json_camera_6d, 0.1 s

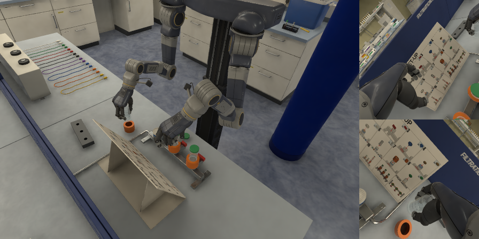R -262 -23 1080, -5 73 68, -50 57 -65, 29, tips 15 24 124, 24 68 125, 6 67 125, -10 43 56, -22 41 51. L -33 80 811, -4 73 68, 95 -19 26, 56, tips 15 -11 124, 24 -82 126, 6 -82 125, -10 -40 66, -22 -39 59. Base. Camera 895, 4 -73 -68
{"right": {"position": [-0.262, -0.023, 1.080], "rotation": [0.867, 0.370, -0.333, -0.495, 0.574, -0.652], "gripper": 0.029, "thumb": [0.015, 0.024, 0.124], "index": [0.024, 0.068, 0.125], "middle": [0.006, 0.067, 0.125], "ring": [-0.010, 0.043, 0.056], "little": [-0.022, 0.041, 0.051]}, "left": {"position": [-0.033, 0.080, 0.811], "rotation": [-0.318, -0.656, 0.684, 0.947, -0.189, 0.259], "gripper": 0.056, "thumb": [0.015, -0.011, 0.124], "index": [0.024, -0.082, 0.126], "middle": [0.006, -0.082, 0.125], "ring": [-0.010, -0.040, 0.066], "little": [-0.022, -0.039, 0.059]}, "base": [0.000, 0.000, 0.000]}

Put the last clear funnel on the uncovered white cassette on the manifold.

{"right": {"position": [-0.215, -0.020, 1.065], "rotation": [0.903, 0.321, -0.284, -0.427, 0.605, -0.673], "gripper": 0.014, "thumb": [0.017, 0.046, 0.118], "index": [0.022, 0.055, 0.122], "middle": [0.006, 0.057, 0.122], "ring": [-0.010, 0.043, 0.056], "little": [-0.021, 0.041, 0.051]}, "left": {"position": [-0.033, 0.080, 0.812], "rotation": [-0.318, -0.656, 0.684, 0.947, -0.189, 0.259], "gripper": 0.056, "thumb": [0.015, -0.011, 0.124], "index": [0.024, -0.082, 0.126], "middle": [0.006, -0.082, 0.125], "ring": [-0.010, -0.040, 0.065], "little": [-0.021, -0.040, 0.059]}, "base": [0.000, 0.000, 0.000]}
